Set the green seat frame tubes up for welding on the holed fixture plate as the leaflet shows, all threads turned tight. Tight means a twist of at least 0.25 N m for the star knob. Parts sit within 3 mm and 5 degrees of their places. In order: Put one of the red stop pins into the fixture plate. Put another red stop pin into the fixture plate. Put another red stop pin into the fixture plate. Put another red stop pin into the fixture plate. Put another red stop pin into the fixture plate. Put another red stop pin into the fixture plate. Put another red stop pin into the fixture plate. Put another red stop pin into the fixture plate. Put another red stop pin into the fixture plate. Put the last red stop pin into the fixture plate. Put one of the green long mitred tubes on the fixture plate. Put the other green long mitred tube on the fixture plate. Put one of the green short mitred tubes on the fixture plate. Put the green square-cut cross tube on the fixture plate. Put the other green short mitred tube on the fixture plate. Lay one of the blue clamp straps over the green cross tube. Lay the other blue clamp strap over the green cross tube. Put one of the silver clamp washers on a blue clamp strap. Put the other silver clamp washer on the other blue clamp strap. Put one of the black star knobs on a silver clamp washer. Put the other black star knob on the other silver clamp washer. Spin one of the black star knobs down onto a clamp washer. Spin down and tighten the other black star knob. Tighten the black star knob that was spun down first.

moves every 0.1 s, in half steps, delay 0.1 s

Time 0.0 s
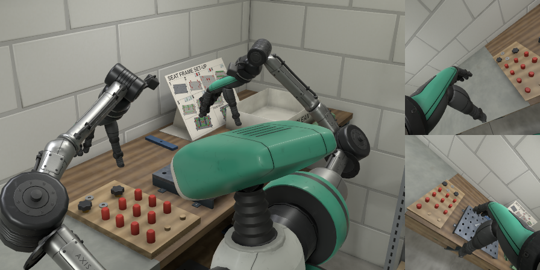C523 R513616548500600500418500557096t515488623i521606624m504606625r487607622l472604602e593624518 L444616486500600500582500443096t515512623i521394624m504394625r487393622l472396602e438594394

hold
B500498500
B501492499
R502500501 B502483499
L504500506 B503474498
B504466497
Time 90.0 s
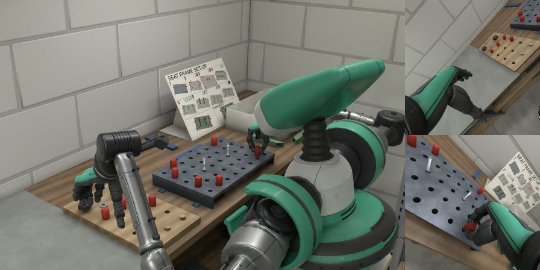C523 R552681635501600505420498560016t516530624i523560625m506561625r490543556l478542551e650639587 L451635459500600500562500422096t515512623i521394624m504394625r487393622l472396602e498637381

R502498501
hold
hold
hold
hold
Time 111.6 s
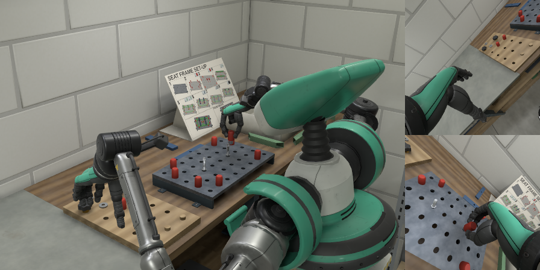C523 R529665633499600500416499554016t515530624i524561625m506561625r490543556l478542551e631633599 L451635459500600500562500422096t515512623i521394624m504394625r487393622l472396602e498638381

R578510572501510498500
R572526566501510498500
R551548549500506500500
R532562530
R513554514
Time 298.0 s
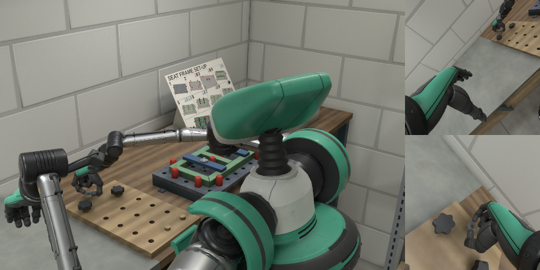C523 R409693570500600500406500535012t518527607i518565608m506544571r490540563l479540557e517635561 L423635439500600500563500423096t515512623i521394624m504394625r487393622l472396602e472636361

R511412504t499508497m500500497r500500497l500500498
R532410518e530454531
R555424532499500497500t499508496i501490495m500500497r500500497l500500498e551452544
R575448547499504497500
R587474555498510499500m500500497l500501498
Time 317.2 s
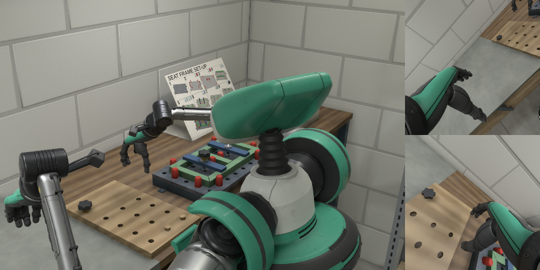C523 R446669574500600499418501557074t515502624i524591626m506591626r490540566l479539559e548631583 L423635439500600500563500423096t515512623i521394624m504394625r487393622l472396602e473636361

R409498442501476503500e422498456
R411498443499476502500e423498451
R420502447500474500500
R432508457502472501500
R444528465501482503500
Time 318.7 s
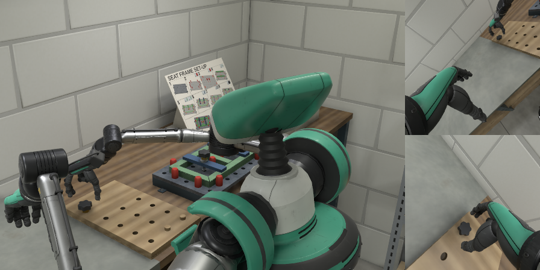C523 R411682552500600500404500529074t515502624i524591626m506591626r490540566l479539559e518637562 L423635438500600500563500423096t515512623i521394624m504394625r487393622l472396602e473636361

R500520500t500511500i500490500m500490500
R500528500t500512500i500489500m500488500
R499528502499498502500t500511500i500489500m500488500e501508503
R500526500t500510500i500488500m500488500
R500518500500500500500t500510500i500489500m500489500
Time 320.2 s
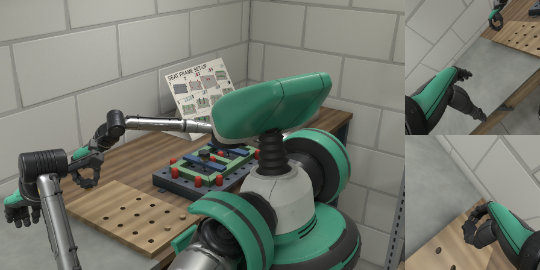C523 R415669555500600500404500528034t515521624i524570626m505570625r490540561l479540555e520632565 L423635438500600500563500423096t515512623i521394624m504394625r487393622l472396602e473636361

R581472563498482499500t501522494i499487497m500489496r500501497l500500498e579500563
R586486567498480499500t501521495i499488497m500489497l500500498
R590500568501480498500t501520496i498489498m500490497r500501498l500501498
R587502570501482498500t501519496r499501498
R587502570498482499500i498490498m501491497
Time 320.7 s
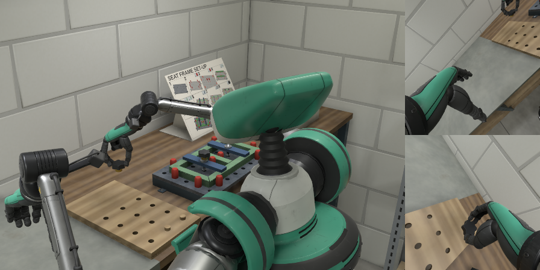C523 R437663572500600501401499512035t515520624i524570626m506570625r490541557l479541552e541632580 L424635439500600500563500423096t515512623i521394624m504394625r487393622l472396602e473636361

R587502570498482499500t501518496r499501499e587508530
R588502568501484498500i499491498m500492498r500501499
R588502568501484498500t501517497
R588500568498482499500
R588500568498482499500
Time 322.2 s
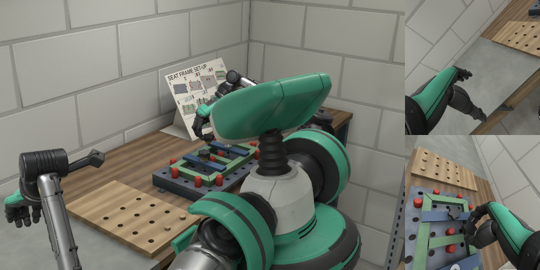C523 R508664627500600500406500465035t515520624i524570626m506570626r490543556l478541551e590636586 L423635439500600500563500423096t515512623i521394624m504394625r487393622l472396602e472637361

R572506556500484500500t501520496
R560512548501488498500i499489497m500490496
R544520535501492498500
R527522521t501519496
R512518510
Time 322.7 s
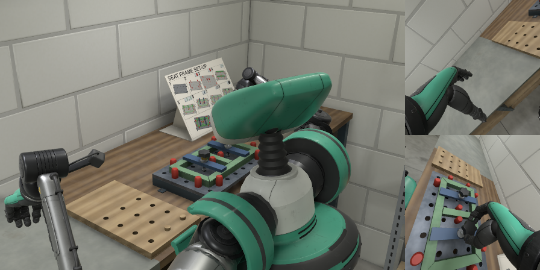C523 R525667640499600499411499455035t514519624i524569625m506569625r490543556l478541551e588636586 L424635439500600500563500423096t515512623i521394624m504394625r487393622l472396602e472637361

R503508503
R500504500
Ri500496500m500486496
Rt500511498i500499501m500487496
Rt500509498
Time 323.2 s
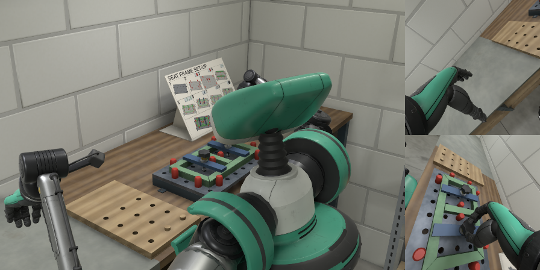C523 R526669641500600500411500455025t515526624i523559623m506573627r490543556l478541551e588636586 L424635438500600500563500423096t515512623i521394624m504394625r487393622l472396602e472637361

Rt500506499i500502500m500489496
Rt499504500i500504501m501490497
R500498500t499501500i501506501m501492497r500500501
R500484500t499500500m500493498r500500502l500500502
R498466499t499501499r500499503l500499503
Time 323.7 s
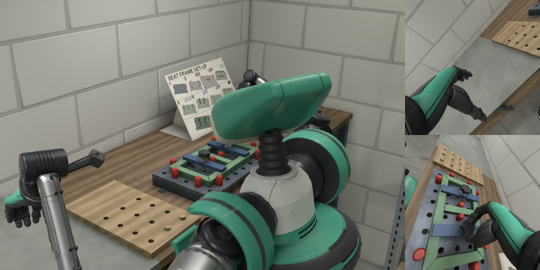C523 R526669641500600500411500455030t515523625i523563625m507571626r490542556l478541551e588636586 L423635439500600500563500423096t515512623i521394624m504394625r487393622l472396602e472637361

R495442490t500501500i500502501r500499504l501499503
R486430477t500503499i500501500l501499503e498478499
R466446449497500495500t501507499i500499500m500494498e505484497
R448476425496500492500t501509498i500498499r500500499l500500499e511494499
R439496414494500492500t501510499i500497500m500494498r500501498
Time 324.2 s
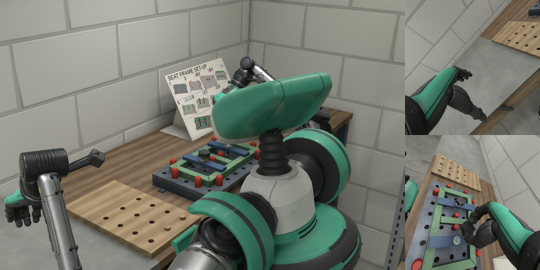C523 R520655633502600499411501455031t514521624i524565625m506569626r490541561l479540555e587632586 L424635438500600500563500423096t515512623i521394624m504394625r487393622l472396602e472636361

R436498411494502494500m500493498r500501497
R436500411494502494500t501510499m500491497l500501498
R436500411494500494500t500507499m500491497r500501497l500501498
R436498411493500496500t500505499i500501500m500492497
R436500411493500496500t500503499i500502500m499493497r499500500
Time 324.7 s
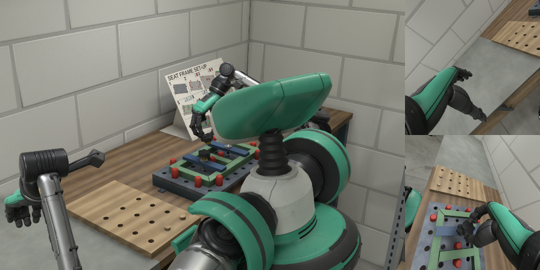C523 R503655608509599494411505455029t515523625i524562625m507571627r490543557l478541552e587634586 L424635438500600500563500423096t515512623i521394624m504394625r487393622l472396602e472637361

R438500411494500494500t500502499m499494498r500499502l501499502e467498504
R437500413494502494500i500502500r500499504l501499503e461496504
R438498411494502494500t500504499i500501500r500499504e455498503
R436500411494500494500t500508499i500499500m500494498r500499502e447500502
R436498411494500494500t501511498i500497499m500492497r500500499l500500499e444496499
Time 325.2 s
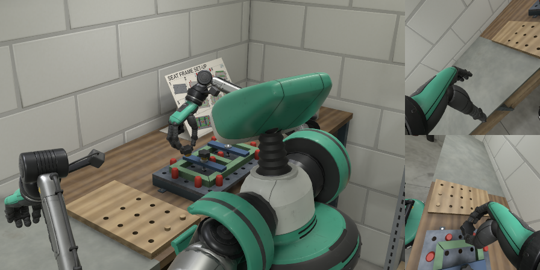C523 R485655584514598488411507456031t515521624i524565625m506570626r490541561l479540555e577634588 L424635439500600500563500423096t515512623i521394624m504394625r487393622l472396602e472637361

R437500413494500494500t501512498i499496499r500501497l500501498
R437498413495502496500t500510498m500491497
R437504413495502494500t500509499i500499500r500501497l500501498
R441520416494500494500t500508499i500501500m500491497l500501498
R446540426494500494500t500507499e447508488
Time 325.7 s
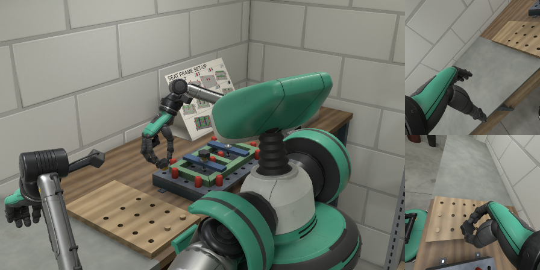C523 R468656560520596482411510456028t515523624i523561624m506571626r490542557l478541552e560633586 L424635438500600500563500423096t515512623i521394624m504394625r487393622l472396602e473636361

R465570451t499505499i500502500m500492497e477520493
R484592476t499504500i500502501l501499501e496532499
R496598492m500493498r500500501
R500590500t500505499r500499502l501499502
R499564502t500505499
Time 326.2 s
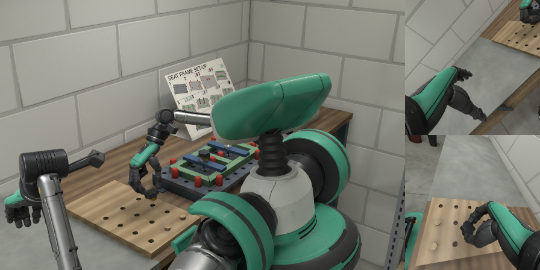C523 R461677550523595480411512455031t514521625i523564625m506570626r490542557l479541552e553640585 L424635439500600500563500423096t515512623i521394624m504394625r487393622l472396602e472637361

R501542503t500504499i500501500m500495498r500499502l500499502
R502522501t500503499r500500502l500499502
R500508500r500499503l500499503
R500504500t501504499
Rt501509499i500498500m500494498l500500501
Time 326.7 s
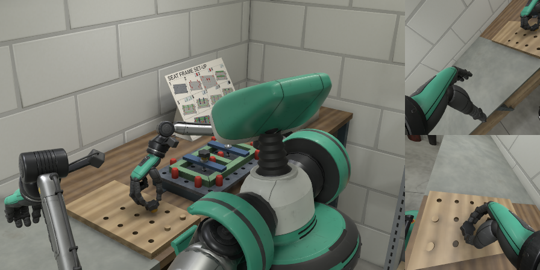C523 R461686551522595480411511455032t514521624i523565625m506569626r490541561l479540555e554645584 L424635438500600500563500423096t515512623i521394624m504394625r487393622l472396602e472637361

Rt501512498i500497499m500493498r499501498l500501498
Rt501513498i500496499m500492497r500500497l501501498
Rt500510498l501501498
Rt500507499i500499500r500501497l501501498
R500500500t500504499i500502500m499491497
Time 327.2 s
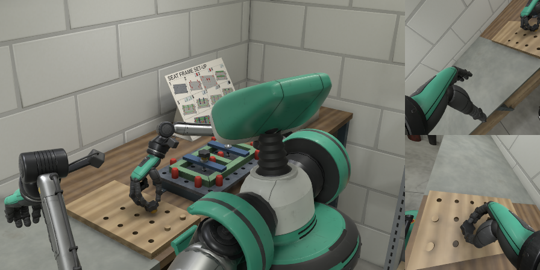C523 R461686551522595480411511455028t515523624i523561624m507571626r490541559l479541554e554645584 L424635438500600500563500423096t515512623i521394624m504394625r487393622l472396602e472637361

R500502500t500503500i500503501m499492498r499501499l500500499
R503506499r500500501l500500501
R503508499m500493498r500500502l500499501
R500508500m500494498l500499502
R500508500t500504499i500501500m500495498r500500502
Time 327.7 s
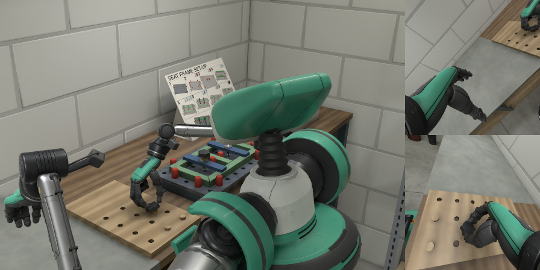C523 R462687551522596480411511455031t515521625i523564625m506569626r490542559l478541553e554645584 L424635438500600500563500423096t515512623i521394624m504394625r487393622l472396602e472637361

R500498500m500496498r500499502l501499502
Rt499504499m500496499r500499503
Rl501500502
hold
Rl500500501
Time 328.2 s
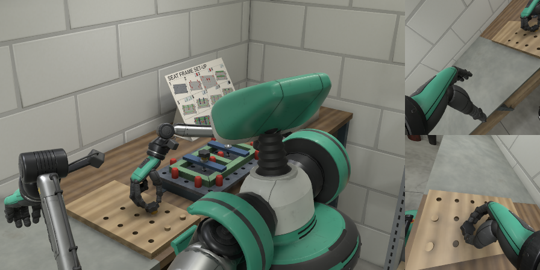C523 R461687551522595480411511455031t515521624i523565625m506570626r490541562l479540556e554645584 L423635439500600500563500423096t515512623i521394624m504394625r487393622l472396602e472637361

hold
R501500498t500502500m500497499
Rt500501500m500499500
Rt500499500i500501500m500501500
Rt500499500i500502500m500502500
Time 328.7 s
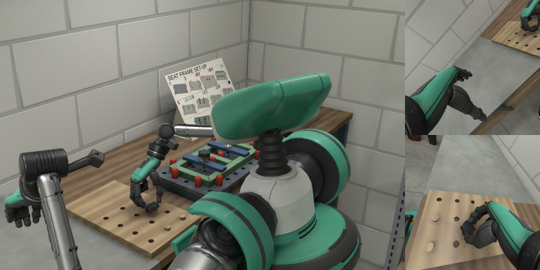C523 R461687550522595480411511455032t514521624i523565625m506570627r490541563l479540557e554645584 L423635438500600500563500423096t515512623i521394624m504394625r487393622l472396602e472637361

Rt500498500i500503500m500503500
Rt500497500i500505500m500504500
Rt500492500i500512500m500509499r500500502l500500501
Rt500487500i500517500m500513499l500500502
Rt501484500i500519500m500516499r500500502
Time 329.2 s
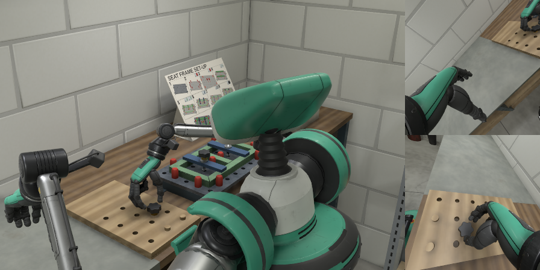C523 R462687550522595480411511455045t514515625i523574625m506577626r490541563l479539557e554645584 L423635438500600500563500423096t515512623i521394624m504394625r487393622l472396602e472637361

Rt501489500i500514501r500500502
Rt501495500i501507500l500500501
Rt500499500
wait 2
R502498501
R502496501
R500494500
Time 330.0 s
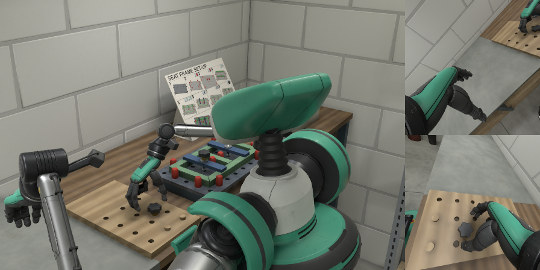C523 R462687550522595480411511455073t515502625i524590625m506591625r490541566l478539559e554645584 L423635438500600500563500423096t515512623i521394624m504394625r487393622l472396602e472637361

R500492500503496505500
R503490499506492508500
R508486496509486511500
R510482495510482514500
R513482493511480518500
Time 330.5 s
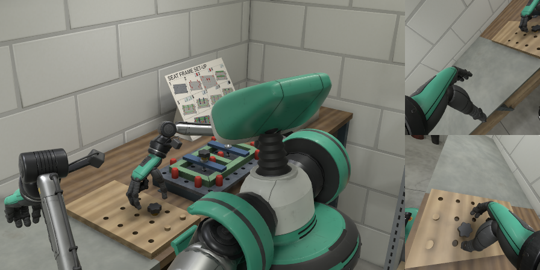C523 R462685550518597485414508450073t515502625i524590625m506591625r490541566l478539559e556645585 L423635439500600500563500423096t515512623i521394624m504394625r487393622l472396602e472637361

R513486493512478521500
R512492495511478518500
R512494495508482515500
R509496497505488510500
R505498497505494506500
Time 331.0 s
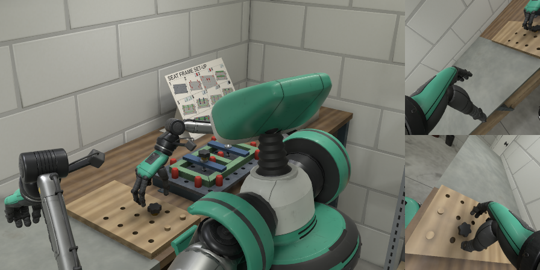C523 R465682549503600497424501435073t515502625i524590625m506591625r490541566l478539559e561645586 L424635438500600500563500423096t515512623i521394624m504394625r487393622l472396602e472637361

hold
R500500500500498500500
hold
hold
hold
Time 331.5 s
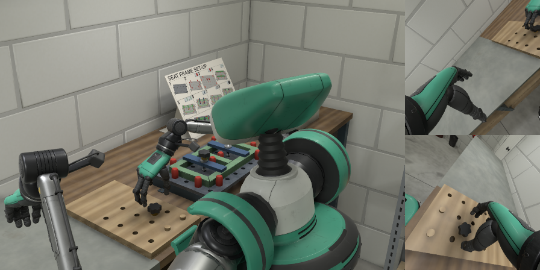C523 R465682549500600499426500433073t515502625i524590625m506591625r490541566l478539559e562645586 L423635438500600500563500423096t515512623i521394624m504394625r487393622l472396602e472637361

R500508500501496503500t500503500i500496500m500497500
R500518500501492503500t500508500i500490500m500491500
R502526501t500511500i500487500m500488500
R500530500t500511500i500487500m500488500
R500528500t500510500i500488500m500488500
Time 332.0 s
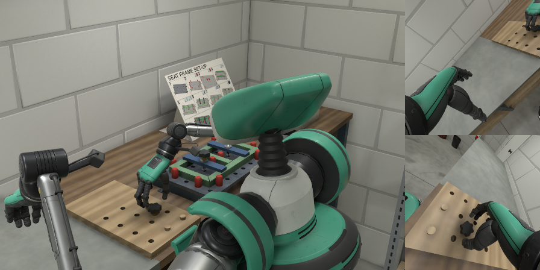C523 R465686549499600500428499430055t515511625i524579625m506581625r490541566l478539559e562646586 L423635438500600500563500423096t515512623i521394624m504394625r487393622l472396602e472637361

R500520500t500510500i500495500m500489500
Rt500509500i500495500m500495500
R502502501t500499500i499500500m500500499
Rt500509498i499494499m500495498r500500499l501500499
Rt501520495i498489498m500489496r500500497l501500497
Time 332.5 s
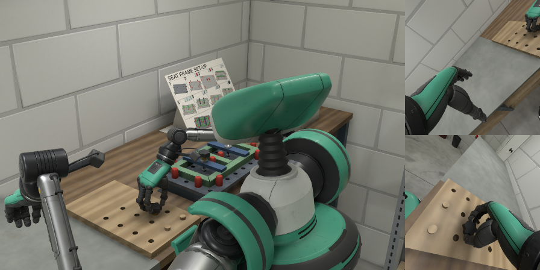C523 R465689549499600500428499430039t515518625i524571625m506573625r490541566l478539559e562648586 L424635438500600500563500423096t515512623i521394624m504394625r487393622l472396602e472637361

Rt502528491i499486496m500486495
R500498500t502523494i499489497m500488496r500500497
R500488500t502520496m500488497r500500497l500500498
R500474500t502520496l500500498e495482503
R501456498i499489498r500500497l501501498
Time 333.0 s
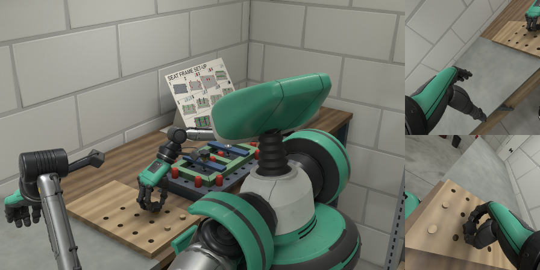C523 R465688549499600500428500430035t515520624i524569625m507571625r490541561l479540556e562648586 L423635439500600500563500423096t515512623i521394624m504394625r487393622l472396602e472637361

R500438500t502520495i499491498m499489497r500500497l501501498
R500416500t502519496m499490497l500501498
R503402503t502518496i498492498m499491497r500501497l500500498
R510398514t502519496m500490497l500500498
R522406530t502521495i499490498m500489497l500501498e508462502
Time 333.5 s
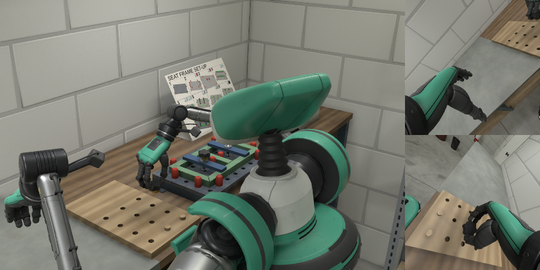C523 R466668550499600500428499430035t515520624i524569625m506570625r491541558l479540552e560641586 L423635438500600500563500423096t515512623i521394624m504394625r487393622l472396602e472637361

R537428554500504500500t502523494i499489497m500488496r499501499
R550452575500508500500
R557478585501510498500r499501499
R558492588501510498500t501521495i498490498r500501499
R558498590500510500500t501518496i499492498m500490497
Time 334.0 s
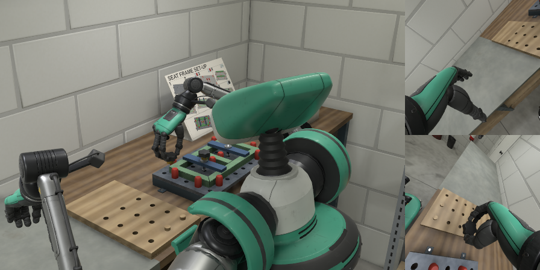C523 R478653568499600500424500435035t515520624i524569625m506570625r490542556l478542551e570635588 L424635439500600500563500423096t515512623i521394624m504394625r487393622l472396602e472637361

R558500590500508500500t501515497i499493498m500491497e559496498
R560500588500508500500m500492497e554494496
R558498588500508500500t501515497e544496495
R558498590501508498500i499493499e535498494
R558500590501510498500t501518496m499491497e533496494
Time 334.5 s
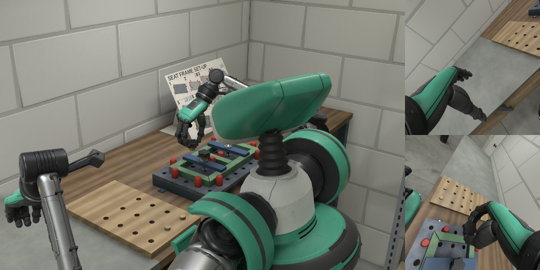C523 R494653592499600500419499441035t515519624i524569625m507570625r490543556l478542551e585635587 L424635438500600500563500423096t515512623i521394624m504394625r487393622l472396602e472637361

R560500590500510500500i499492498
R558498590500508500500t501517496i499492498
R558498588500508500500
R558498588500508500500t501520496i499491498m500490497
R558498590501510498500t501518496i499492498
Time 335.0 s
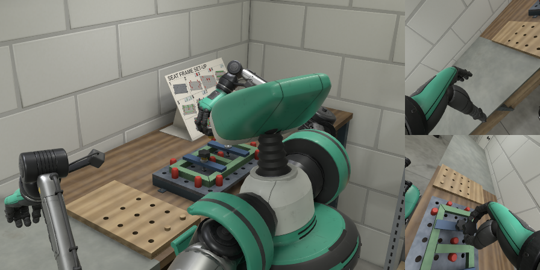C523 R510653616499600500414499448035t515519624i524569625m506570625r490543556l478542551e591634585 L424635439500600500563500423096t515512623i521394624m504394625r487393622l472396602e472637361

R556502589501510498500t502521495i498490497m500489496
R553518584502508501500t502524494i498489497m500488496
R548536574502508501500t502525494
R532554550m500488496
R515562526i499489497e504506499
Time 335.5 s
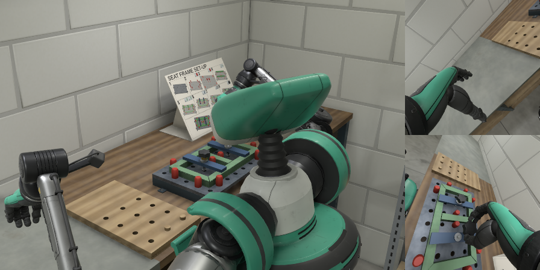C523 R525659638499600500410499455035t515520624i524568625m506570625r490543556l478542551e588634586 L424635439500600500563500423096t515512623i521394624m504394625r487393622l472396602e472637361

R503552509t502522495i499490498m500489497e507508498
R501530503t501518496i499492498m499491497e507506498
R501516498t501516497i499493499
Rm499492497
R498502499
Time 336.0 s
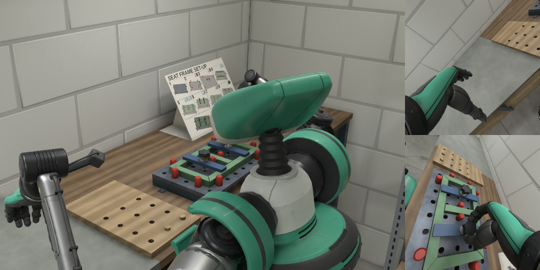C523 R526669640499600500410499455035t515519624i524569625m506570625r490543556l478542551e590636586 L424635439500600500563500423096t515512623i521394624m504394625r487393622l472396602e472636361

R498502499t501515497i499493498m500492498
hold
hold
hold
R500498500498500499500
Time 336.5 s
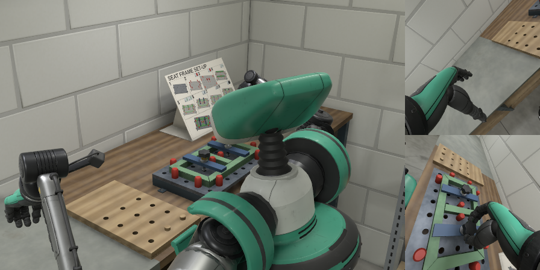C523 R526669640499600500411500455035t515519624i524569625m506570626r490543556l478542551e590636586 L424635439500600500563500423096t515512623i521394624m504394625r487393622l472396602e472637361

R496500499492500498500
R497504497492500498500
R499508497
R500510500
R500510500
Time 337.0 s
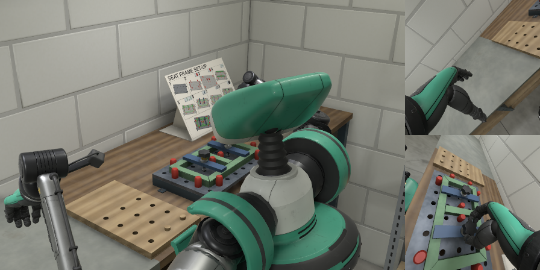C523 R525671640501600496410499455035t515519624i524569625m506570626r490543556l478542551e587636586 L423635439500600500563500423096t515512623i521394624m504394625r487393622l472396602e472637361

R500508500
R500508500
R500506500t501517497i499492498
R500498500m500491497
Rt502519496
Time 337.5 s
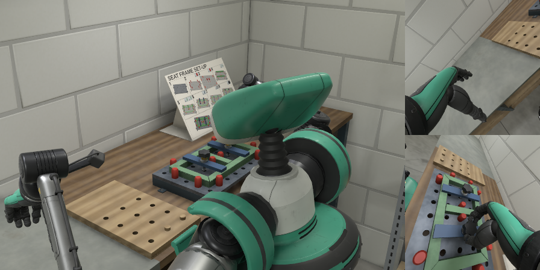C523 R525672640500600497410499455035t515519624i524568625m506570625r490543556l478542551e588637586 L424635438500600500563500423096t515512623i521394624m504394625r487393622l472396602e472636361

hold
hold
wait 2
R500500500500510500500t501516497
R502502501500546500500
R502504501498584499500
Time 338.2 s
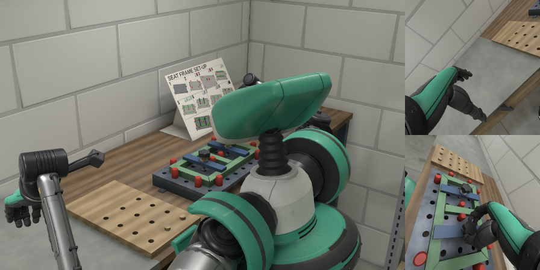C523 R525672640500600497407499462035t515519624i524568625m506570625r490543556l478542551e589637586 L423635439500600500563500423096t515512623i521394624m504394625r487393622l472396602e472637361

R504504499498600499500t501518496
R504504499500602500500t502521496i498490498m500489497
R504504499500604500500t504523495i498489497m500487496
R504504499500604500500
R504504499498602499500t504521495
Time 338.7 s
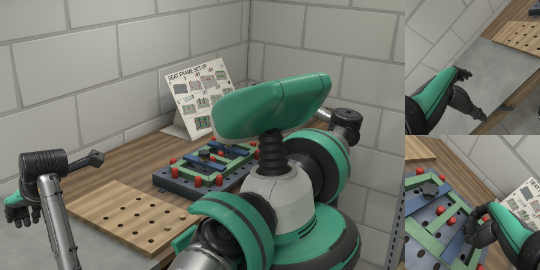C523 R525672640497600498414499550034t514521624i524569626m506572626r490543556l478542551e611634577 L423635438500600500563500423096t515512623i521394624m504394625r487393622l472396602e472636361

R505504497498602499500t504519496
R505502497500574500500
R505502497501534498500t503517496m499486496
hold
hold
